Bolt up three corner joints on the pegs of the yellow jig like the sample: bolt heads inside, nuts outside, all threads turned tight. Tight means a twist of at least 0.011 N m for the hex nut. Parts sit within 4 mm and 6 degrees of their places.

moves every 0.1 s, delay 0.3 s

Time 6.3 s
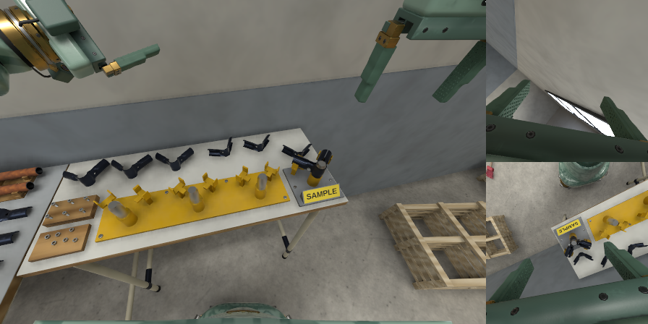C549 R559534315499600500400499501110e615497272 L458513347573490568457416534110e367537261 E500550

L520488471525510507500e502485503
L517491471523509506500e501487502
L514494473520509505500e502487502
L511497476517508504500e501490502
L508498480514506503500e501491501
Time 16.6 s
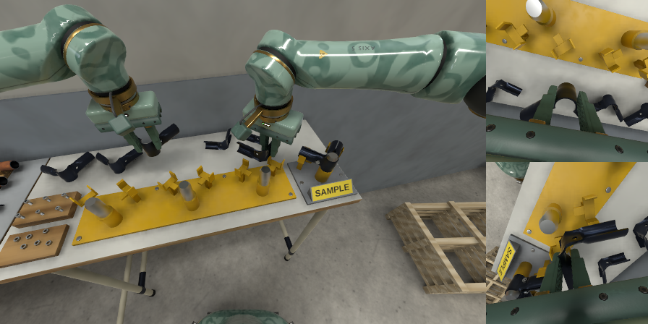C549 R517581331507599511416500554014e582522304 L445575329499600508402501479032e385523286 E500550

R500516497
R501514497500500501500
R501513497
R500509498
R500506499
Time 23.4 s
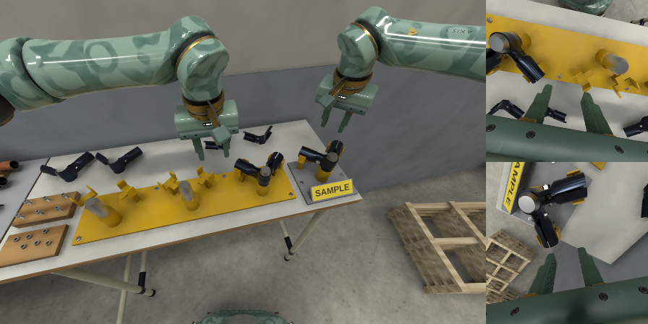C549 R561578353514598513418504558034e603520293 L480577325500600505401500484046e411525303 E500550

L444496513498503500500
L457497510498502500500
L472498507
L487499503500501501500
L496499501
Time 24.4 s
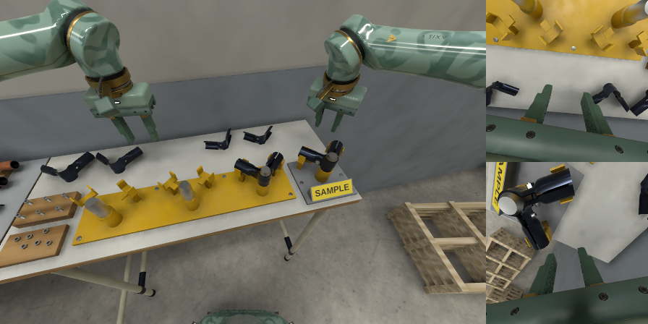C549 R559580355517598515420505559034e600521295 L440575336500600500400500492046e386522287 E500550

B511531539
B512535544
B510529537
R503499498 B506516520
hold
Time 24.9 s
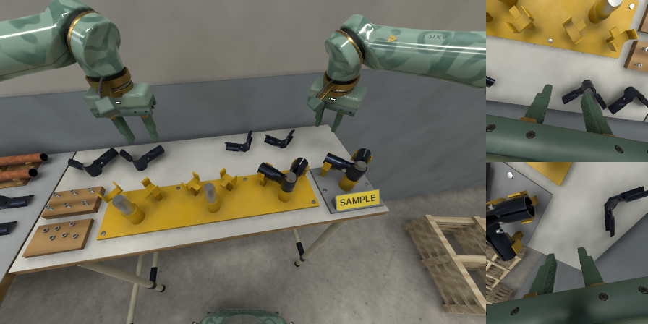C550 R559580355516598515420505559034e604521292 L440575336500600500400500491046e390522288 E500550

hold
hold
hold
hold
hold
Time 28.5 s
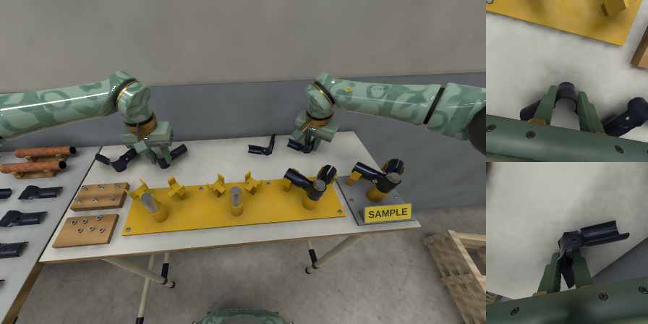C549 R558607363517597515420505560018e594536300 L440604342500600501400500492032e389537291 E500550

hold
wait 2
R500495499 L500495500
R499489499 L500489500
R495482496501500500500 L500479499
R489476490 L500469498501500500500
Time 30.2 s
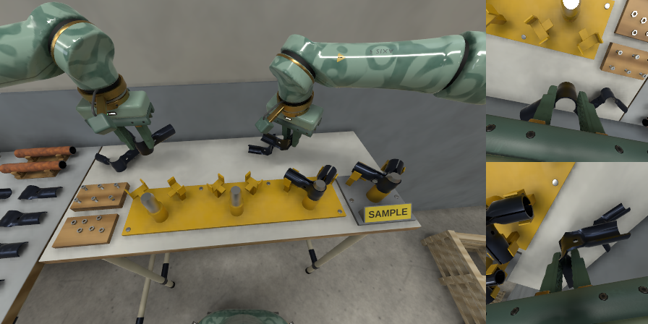C549 R530581341517597518423502563014e588521302 L441574329499600508400500492032e382522283 E500550

R460499468
R464499471500501501500
R473499478500501500500
R482499485
R492500492
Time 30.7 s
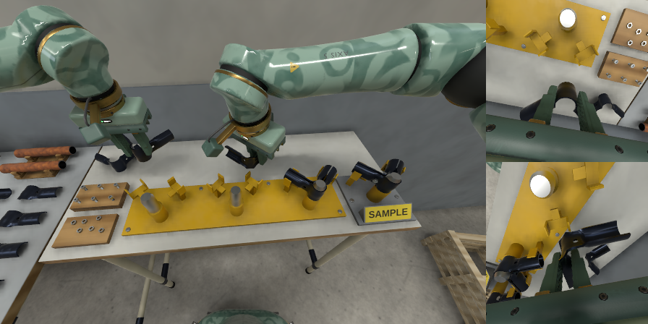C549 R508579323517597520423500564014e572519305 L441575325499600509400500492032e380523281 E500550

R498500497
hold
hold
L500499499
hold
hold
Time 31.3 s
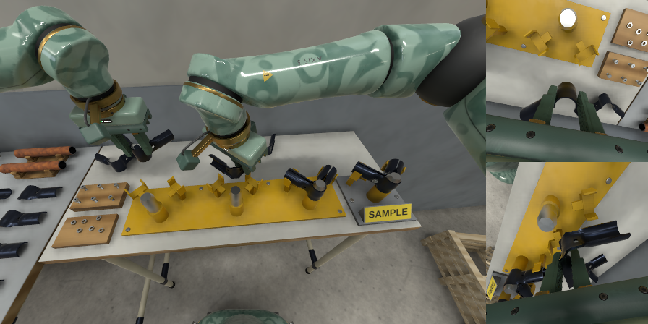C549 R501579318517597519424500565014e563519306 L441575325499600509400500492032e380523281 E500550

R500502497500500501500
R500506494
R500511494500500501500e502513502
R499515494500499501500
R500516495
R500516497500500501500
R500515498
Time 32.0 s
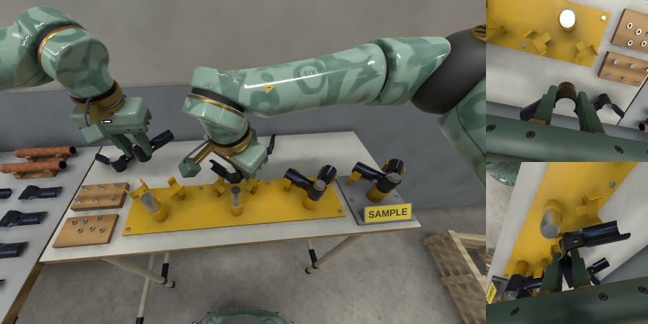C549 R501583316516597519424500565014e564522307 L441575325499600509400500492032e380523281 E500550

R500514498
R500511498
R500506499
R500503499
hold
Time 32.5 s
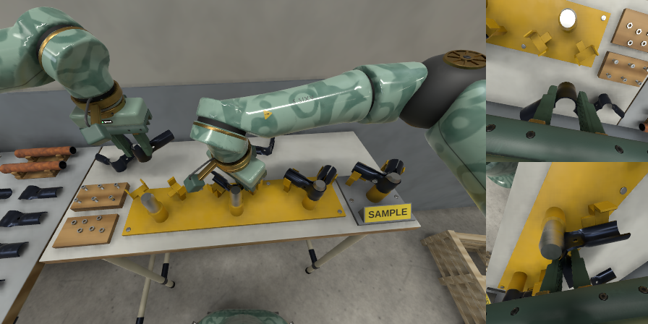C549 R501592315515597519424499565014e564528308 L441575325499600509400500492032e380523281 E500550

hold
R500499499500500500511
hold
hold
hold
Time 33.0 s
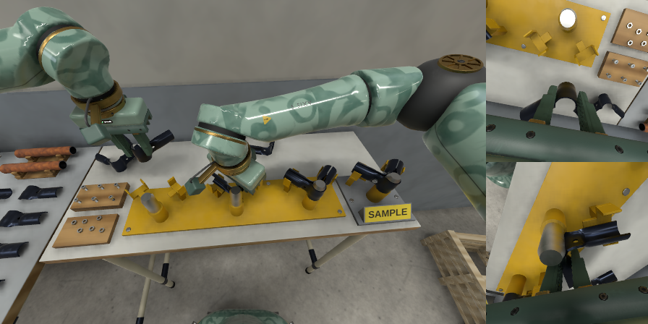C549 R501593315515597519424499565016e564529308 L441575325499600509400500492032e380523281 E500550

hold
R500494500
R501488500
R502480500 L502499499
R504474502500499500500 L506499498
R511475508500498499500 L516499495
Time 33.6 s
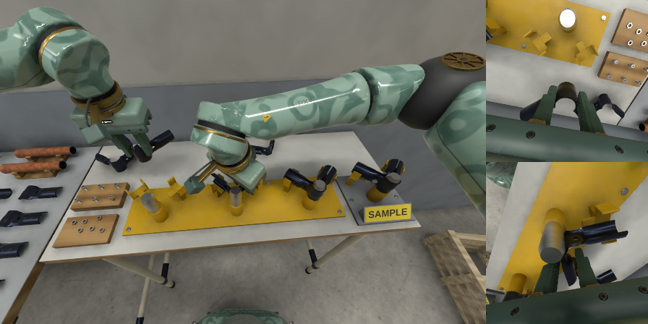C549 R501591315515597519424499565025e564529308 L441575325499600509400500492032e380523281 E500550

R520480515500496499509 L527499492
R531488524499493500500 L539498489
R540495530499491499500e538499493 L547498487
R545499534499490499500 L551499485500499500500
R546500535499490499500 L552499485
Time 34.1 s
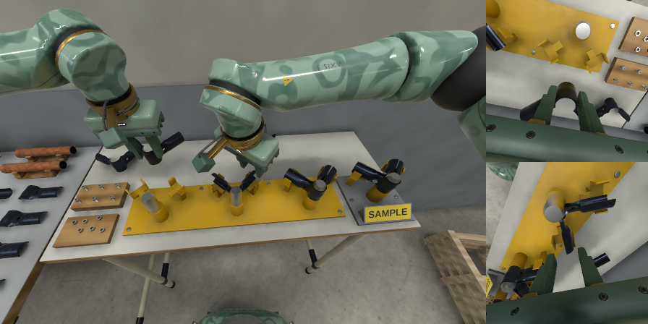C549 R507580320515597520421499561034e569520306 L450575322499600509400500492032e384522285 E500550

R546500535499490499500 L552499485e542503526
R546500534499490499500 L551499485
R545500535499490499500 L548499486
R545499535499490499500 L544498488
R543500533499491499500 L534499491
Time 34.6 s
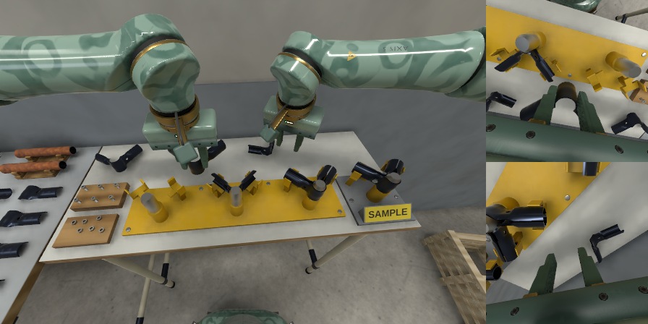C549 R531579338512597520411502545034e590520301 L477575314499600508400499491032e404522299 E500550

R537500528499492499500 L521499494
R527500521500493499500 L509499497
R517499514500496499500 L502499498
R509499506500498499500 L500499499
hold
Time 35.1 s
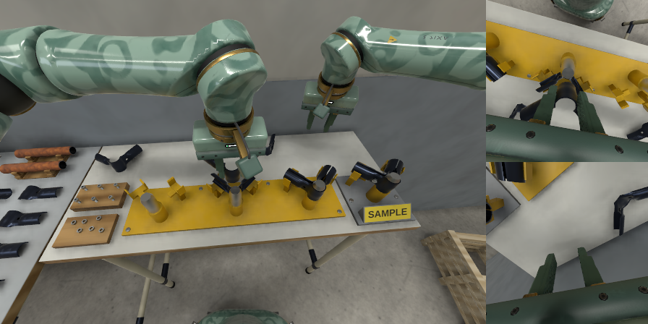C549 R554580355509598519404503529034e600520295 L495574309499600508400500491032e423522306 E500550

hold
hold
hold
L500501495
L501503491
L501506487
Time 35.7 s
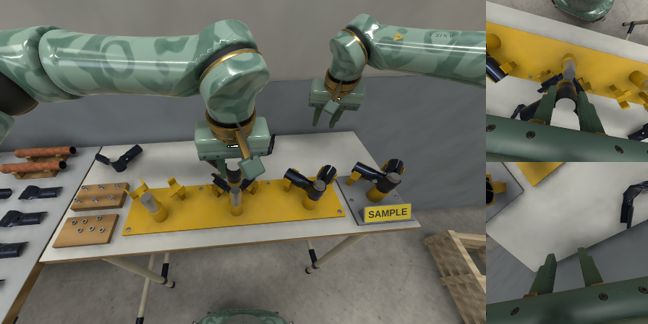C549 R558579358510598520404504526034e601520295 L496574309499600508400500491032e424522306 E500550

L501509485500501500500
R500500500 L501513489
L501515495
L500517498e502515502
L500517499
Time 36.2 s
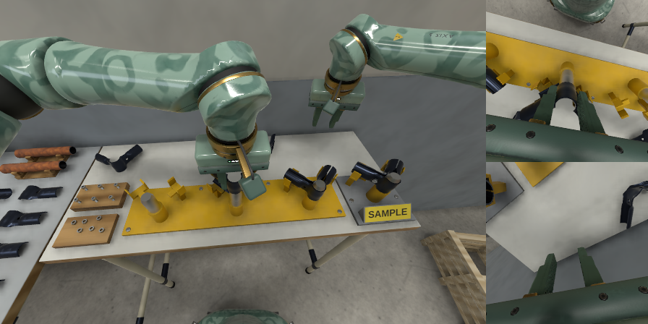C549 R558579358510598520404504526034e601520295 L496578304499600509400500492032e424523307 E500550

L500516500
L500514500
L500510500
L500507500
hold
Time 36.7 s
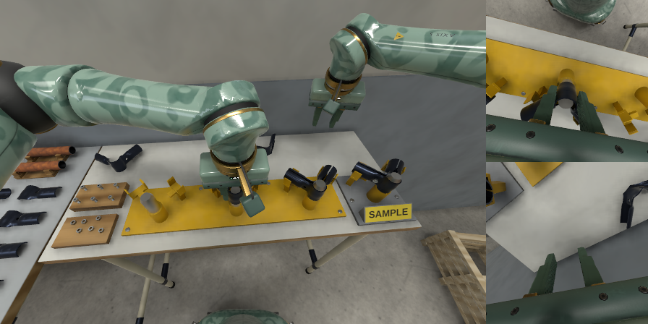C549 R558579358510598520404504526034e601520295 L496587303499600508400500492032e425530307 E500550

hold
L499500500
hold
L499500500500500501518
hold
L500500500500500500500
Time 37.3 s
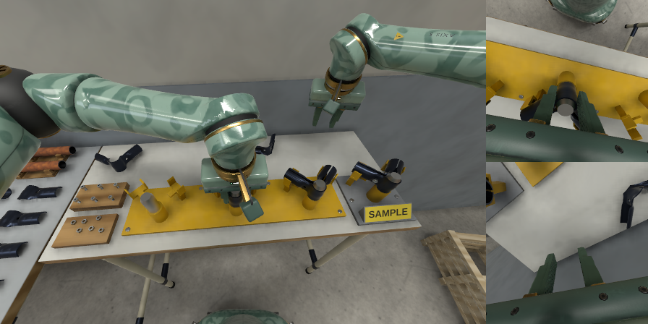C549 R558579358510598520404504526034e601520295 L496590303499600508400500492032e425532307 E500550

hold
L500498499
L500494499
L499488500
L495482502500499500500
L489478505499498500500
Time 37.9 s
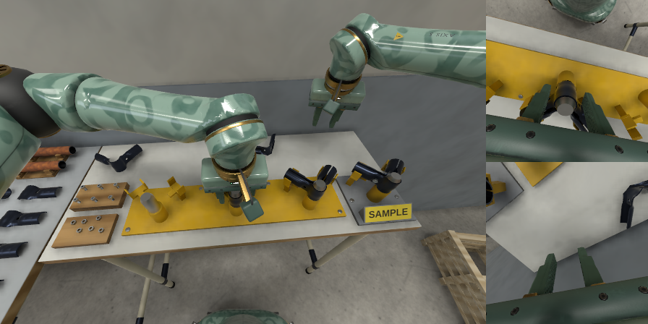C549 R558579358510598520404504526034e601520295 L496590303499600508400500492050e425532307 E500550

L477480512499497500500
L465485519499496500496
L457490523498494499500
L452493526498493499500
L449495528498493500500e458501479
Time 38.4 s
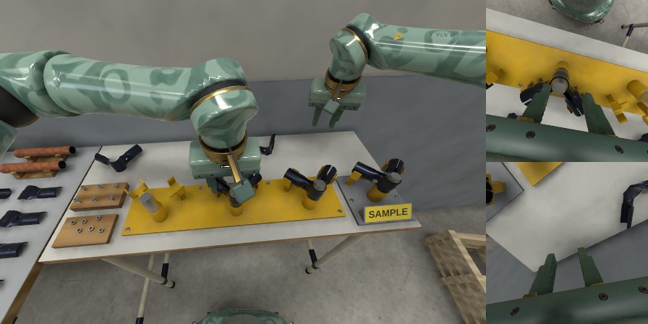C549 R558579358510598520404504526034e601520295 L491581306499600508401500490050e419526306 E500550

L448496528498493500500
L449496528498493500500
L450495527498494500500
L452495527498494500500
L457496524499494500500
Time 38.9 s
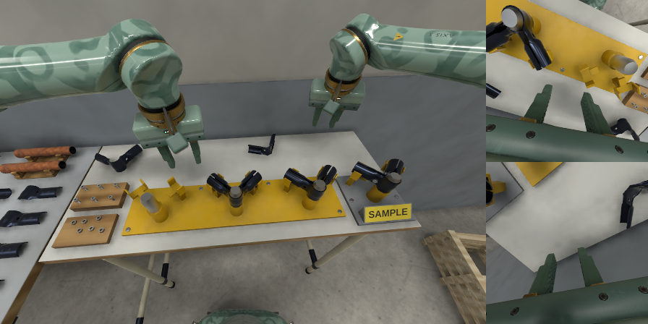C549 R558579358510598520404504526034e601520295 L465577321500600504403501478046e396525295 E500550

L468497518499495501500
L479497511
L490498505500499501500
hold
L500500500
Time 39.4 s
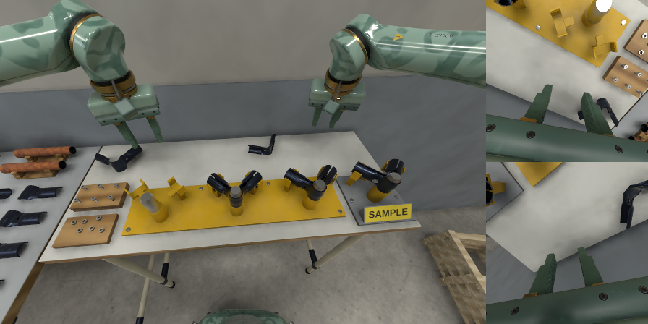C549 R558579358510598520404504526034e602520295 L442575334501600500405501467046e386523287 E500550

hold
hold
hold
B500503500
B499513500
B498526500
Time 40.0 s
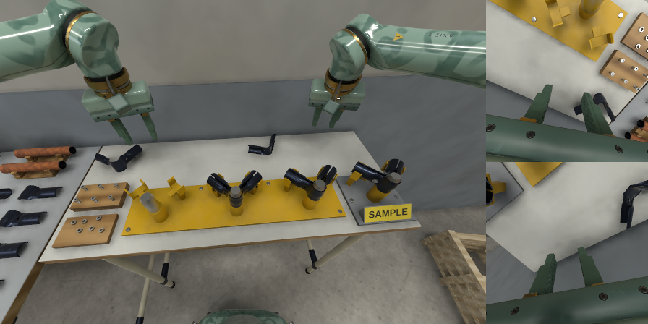C549 R558579358510598520404504526034e601520295 L439575336500600500406500466046e385523286 E500550

B497537500
B496544500
B496547500
B496545500
B497538500
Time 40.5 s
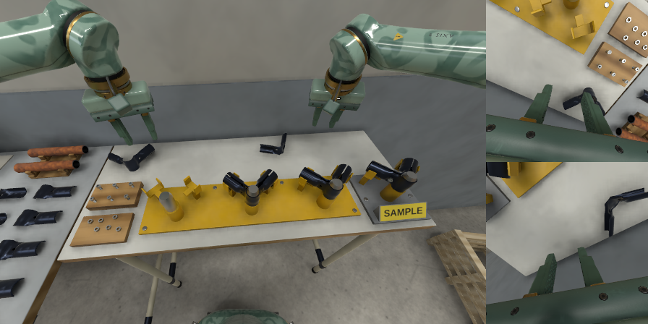C549 R558579358510598520404504526034e604520295 L439575336500600500406500466046e388523287 E500550

B498528500
B499514500
hold
hold
hold
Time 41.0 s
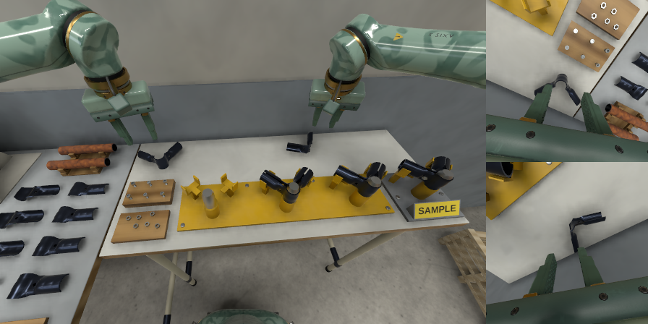C549 R558579358510598520404505526034e603520295 L439575336500600500406500467046e387523287 E500550

hold
hold
hold
R501501500 L501500500
R499506503 L500507503
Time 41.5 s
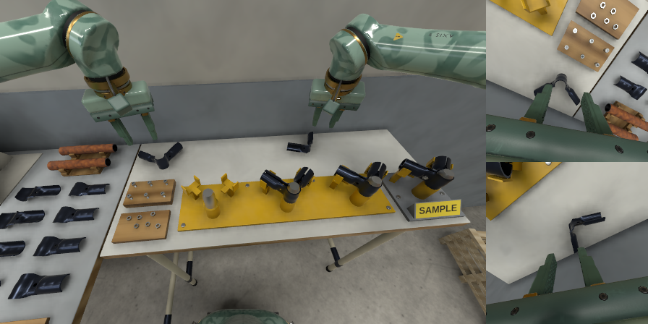C549 R558579358510598520404504526034e602520295 L439575336500600500406500467046e386523286 E500550

R498513507 L499515506
R498522511 L499524510
R498526513 L500529513
R499523512 L500526511
R499518509 L500519508
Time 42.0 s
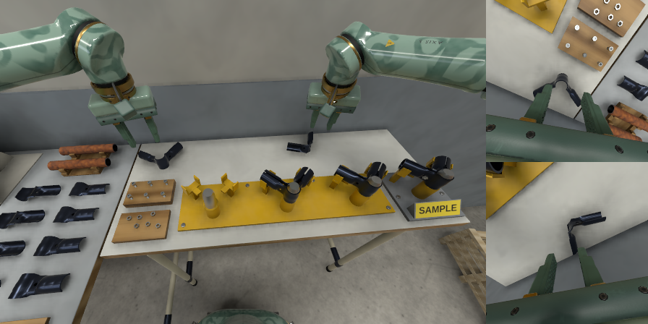C549 R557584360510598519404504526034e600522296 L439579338500600500406500467046e386525287 E500550

R499509504 L499509504
hold
L500499499
hold
R500500499 L500501499
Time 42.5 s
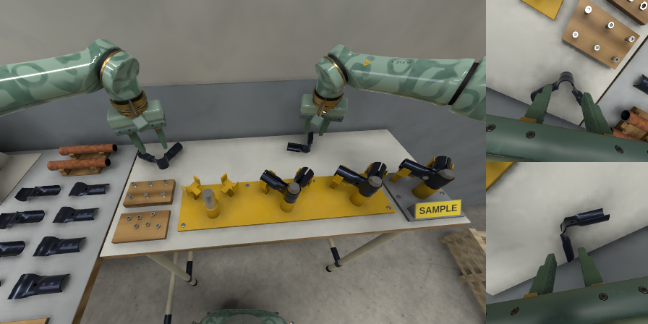C549 R557593365510598519404504526034e596528299 L439590342500600500406500467046e388530290 E500550

R501505499 L501508499
R501511499501500500500 L501517498500501500500
R501518500 L501525498
R500521500 L501527499501501500500
R500520499 L500521499
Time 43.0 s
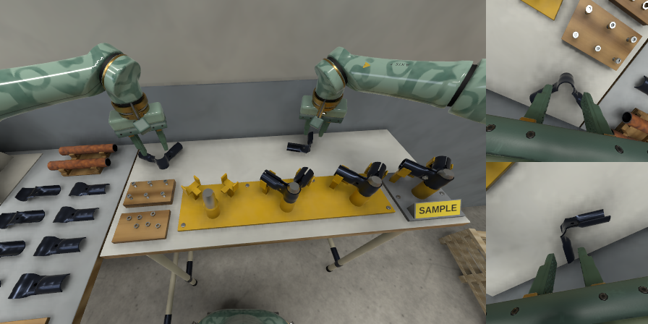C549 R557595365510598520404504526034e596529299 L439592342500600500406500467046e388531290 E500550

R500517499501500500500 L500512499
R500512499 L500505499
R500507500
R500503500
hold
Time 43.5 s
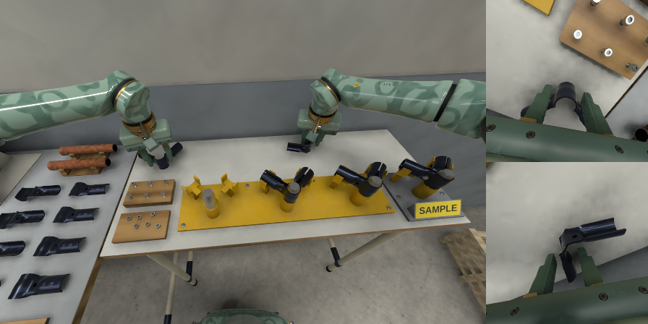C549 R557605365510597521404504526034e596535299 L440603342500600501405500468046e389537290 E500550

hold
R500499499500501500492 L500500499500500500492
hold
R500499500500500500492 L500499499500500500492
L500499500
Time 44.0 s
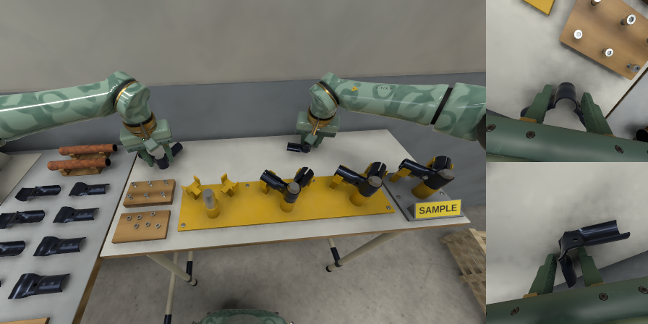C549 R557607365510597521404504527033e596536299 L440603342500600501405500468044e389537290 E500550

R500499499500500500492 L500499500500500500492
hold
R500500499500500500494
hold
hold
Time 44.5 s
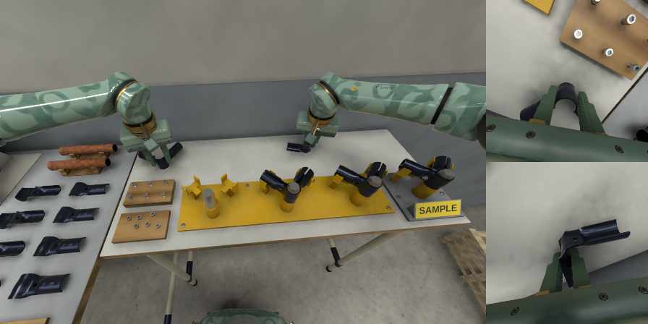C549 R557607365510597521404504527014e596536299 L439603342500600501405500468032e389537290 E500550

hold
R500495500 L500494499
R499490499 L500488499
R494482496500501500500 L500476499501502500500
R488476491501502500500 L500465499501504500500
R478472484501505500500 L498455498502506500500
R469473477501507500500 L497451495503508501500
